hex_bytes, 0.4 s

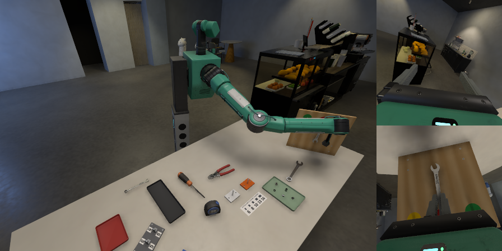R 782 589 850, 32 59 74, -92 -1 40, 9. L 338 328 1918, 96 7 25, 26 -23 -94, 110. Base. Camera 785, -1 54 84, 100 2 0

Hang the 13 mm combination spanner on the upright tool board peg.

7C980285F7FC844801FF6800800800800800800000800800800
